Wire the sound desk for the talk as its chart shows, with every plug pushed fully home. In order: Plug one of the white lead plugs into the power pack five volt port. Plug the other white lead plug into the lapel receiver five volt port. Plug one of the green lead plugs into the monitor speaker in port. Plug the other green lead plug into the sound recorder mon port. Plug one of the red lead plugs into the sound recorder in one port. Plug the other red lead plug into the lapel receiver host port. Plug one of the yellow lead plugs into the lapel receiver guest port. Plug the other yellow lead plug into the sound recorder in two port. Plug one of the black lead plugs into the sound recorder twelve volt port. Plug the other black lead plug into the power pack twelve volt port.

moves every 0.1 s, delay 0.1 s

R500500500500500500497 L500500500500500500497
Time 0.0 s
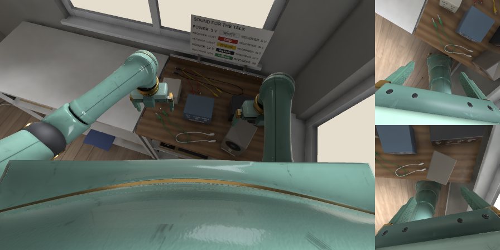C566 R559648320501600500600499500110e557611250 L471644333500600499600500499110e418595285 E500566

R497497505 L500494500500500499500
R493492514500500500477 L501486500500500498482
R487486525e490494527 L501484500500501494500
R482482533500500500475e489491535 L502491500500503488479
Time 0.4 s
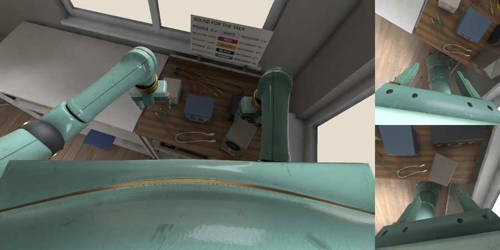C566 R557646324501600500600499500084e555611253 L471640333503600499600497499089e417594285 E500566

R479479539e490487541 L504495499501504484500
R477477541500500500475e489484543 L504496499501504482480
R477477541 L504495499501504482500
R477477542 L505495500502504482487
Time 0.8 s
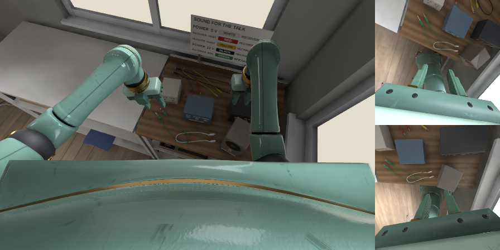C566 R549638340501600499600499499034e551606269 L473638332525597500597475493048e412595281 E500566

R478477542 L505494500502503482500
R478477542 L504494500502503481500
R479478540 L504494500503503481500
R479479537 L504494499503503482500
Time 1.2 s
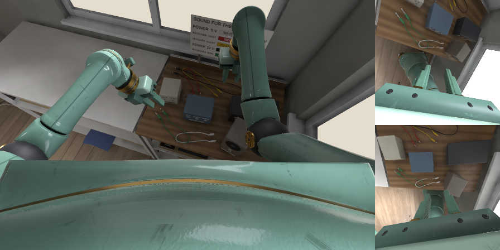C566 R538628360501600499600498499034e547591291 L475635333553585501584447487035e408598272 E500566

R483483530 L503494499503503483500
R488486523 L503494500503503484500e502507486
R493492513 L502491500502502488500
L502486499501501493500
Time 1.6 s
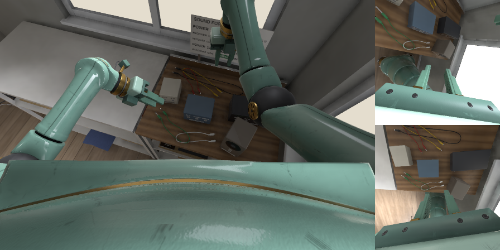C566 R533622369502600499600498499034e547582300 L476633333569572501571432482035e407599268 E500566

R500500501 L501488499
L501494499
hold
hold
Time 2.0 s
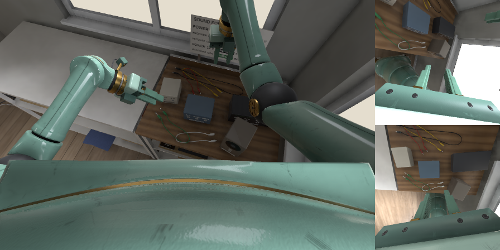C566 R533622370501600500600499499034e547580301 L477629333572569501568430481035e407599267 E500566

hold
B501502498
B505509493
B510518487
B514527481
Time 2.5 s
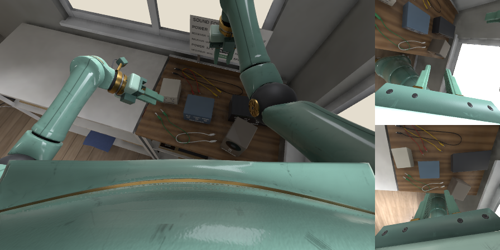C566 R532622371501600500600499499034e546580302 L476629333572570502569430481035e406599267 E500566

B518534475
B523540470
B526545466
B527549464
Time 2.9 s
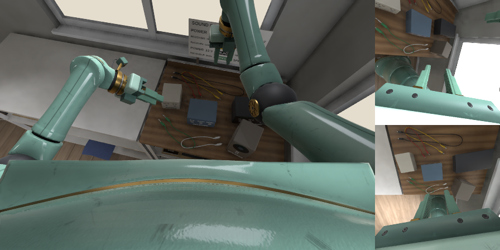C566 R533622370501600500600499499034e547580302 L477629333572570502568430481035e406599268 E500566

B528551462
B529551462
B528549464
B525545467
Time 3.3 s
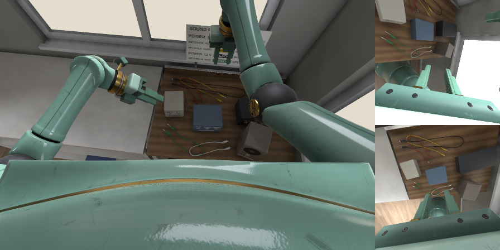C566 R533622370501600500600499499034e549580300 L477629333572569501568429481035e409599265 E500566

B522540470
B518533476
B514526481
B509517488
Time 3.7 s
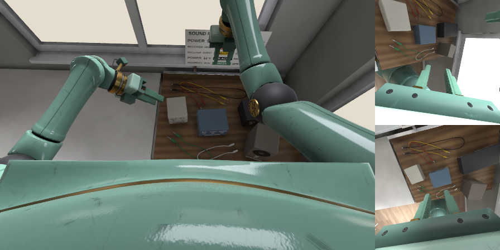C566 R533622370501600500600499499034e548580300 L477629332572569501568429481035e408599265 E500566

B504508494
hold
hold
hold
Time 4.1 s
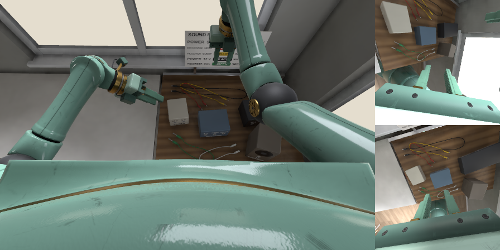C566 R533622370501600500600499499034e547580301 L477629333572569501568430481035e407599267 E500566

hold
hold
hold
R501503499e500503500 L501503499e495500502
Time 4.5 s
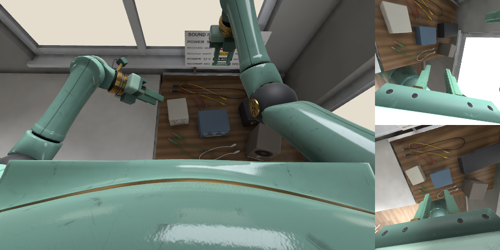C566 R533622370501600500600499499034e547580301 L477629333572569501568429481035e407599267 E500566

R501507499e500508500 L501507499e490501504
R500512499e500513500 L500512500e489505505
R499515500e500517500 L499515500e491509504
R500520500e500520500 L500519500e492513504
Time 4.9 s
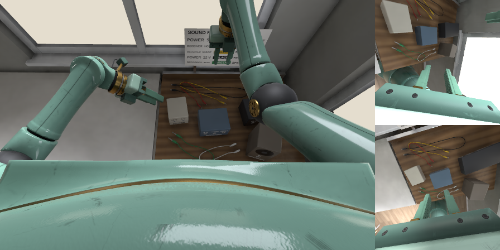C566 R533622370501600500600499499034e547580301 L477629333572570501569430481035e404596268 E500566

R501523500e500522500 L500523500e492515503
R501526499e501523500 L500526500e494517503
R500525500e501523500 L500525499e495517502
R500524500e501523500 L500523499e496518502
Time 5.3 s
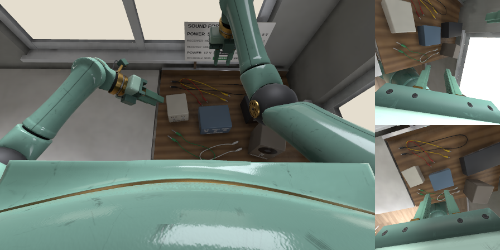C566 R533624370501600500600499499034e547580301 L477631332572569501568430481035e401593270 E500566

R500521500e500522500 L500521500e496518502
R500520499e499522500 L500519500e496518503
R500520499e499522500 L500520500e496518502
R500521500e500522500 L500521499e497518502
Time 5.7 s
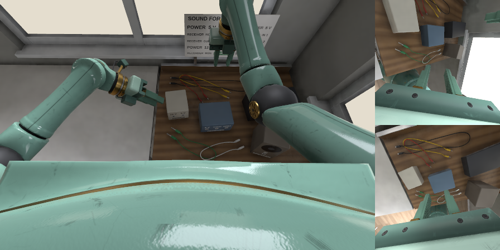C566 R533624370501600500600499499034e547581300 L477631332572570501568430481035e399593270 E500566

R500521500e500522500 L500521499e497518502
R500519500e500521501 L500519500e497518502
R500521499e500522500 L500521500e497518502
R500521499e500522500 L500521499e497518502
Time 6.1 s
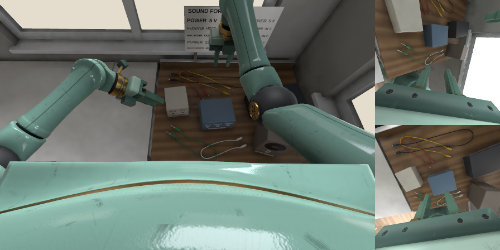C566 R533624369501600500600499499034e547580300 L477631331572569501568430481035e398591270 E500566

R500520500e499522500 L500520500e497518502
R500520500e499522501 L500520500e497519503
R500519500e499522501 L501519500e497518503
R500521499e499523500 L501521499e497519502
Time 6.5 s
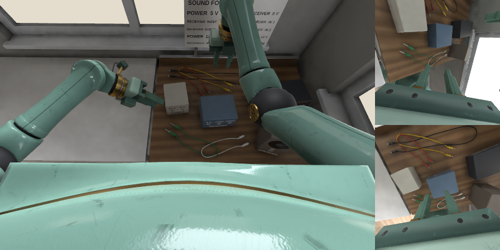C566 R533624368501600500600499499034e547581299 L477631331572570501568430481035e396590270 E500566

R500521499e499523500 L500521499e497519502
R500520500e499522501 L499519499e497518502
R500520500e499522501 L500520500e497518502
R500519500e498522501 L500519500e497518503
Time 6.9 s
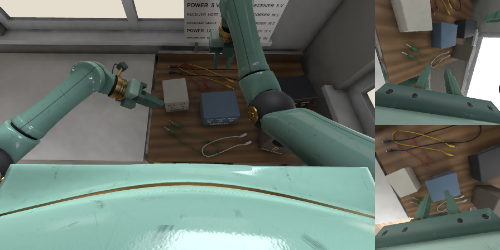C566 R533624367501600500600499499034e546582298 L476631329572570501569430481035e395589270 E500566

R501520499e498523501 L500520500e497519503
R501520500e499523501 L500520500e497519503
R500522499e499524501 L500522499e497519503
R500521499e498524501 L500521499e497518503
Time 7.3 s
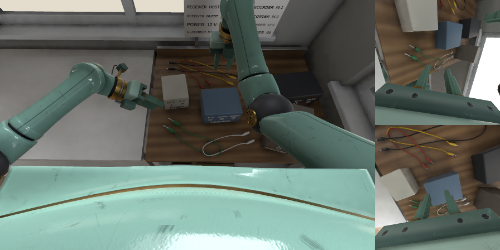C566 R533624365501600500600499499034e546584296 L477631328572569501568429481035e394589270 E500566

R500521499e498524501 L500520499e497519503
R500520500e498523501 L500519500e496518503
R500520500e498523501 L500519500e496517504
R500519499e497523501 L500519500e496517504
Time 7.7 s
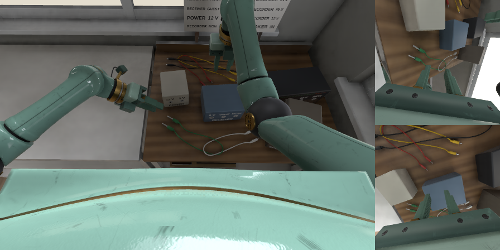C566 R533624364501600500600499499034e545584295 L477631326572569501568429481035e392587269 E500566

R500516499e496523501 L500517500e495516504
R500512500e494521502 L500513500e494515505
R500508500e496515502 L501508499e495509504
R500504500e498506501 L500504499e497502503
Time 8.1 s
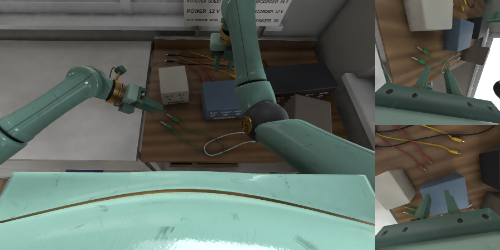C566 R533622361501600500600499499034e543585293 L477629324572569501568429482035e390585268 E500566

hold
hold
hold
hold
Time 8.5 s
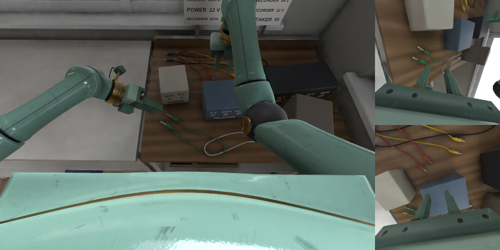C566 R533622361501600500600499499034e543586293 L476629324572570501568430481035e389585269 E500566

hold
R501499500501501500500
R506497502502503499500
R513494507505508499500e514504501
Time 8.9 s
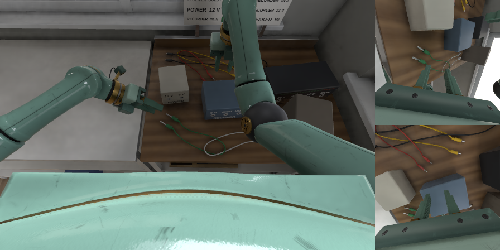C566 R533621362501600501600499498034e543586293 L477629324572569501568429481035e390585269 E500566

R520490511509513499500e526506502
R525486513512516499500e534507501
R528484512513518499500e541506500
R527484508514519500500e548505498
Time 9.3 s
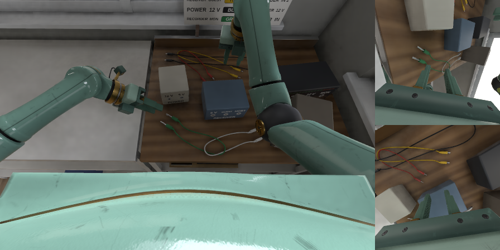C566 R542617366505599514598498479034e552588293 L476629323572569501568429481035e389585269 E500566

R524486501514519501500e554503494
R520491492512518503500e559500491
R516499480509517504500e562497488
R513509468504515505500e562493484
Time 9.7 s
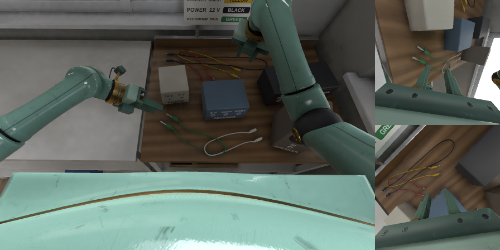C566 R551612365509595531588507454034e574590291 L477629324572569501568429481035e389585269 E500566

R511518457499514506500e558489481
R511524448495514506500e555485479
R512527441491513505500e549483479
R514526438488513504500e543482479
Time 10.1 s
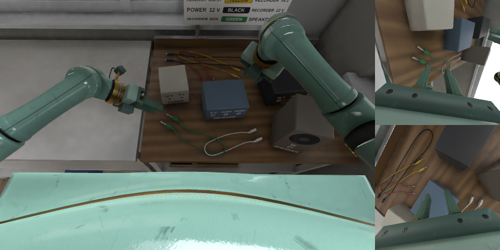C566 R556620347509596528576512437034e598586284 L476629324572569501568429481035e389585269 E500566

R514523441487512503500e535483481
R512518448488511502500e527484484
R509512460491509501500e519488489
R506507475494506501500e511492493
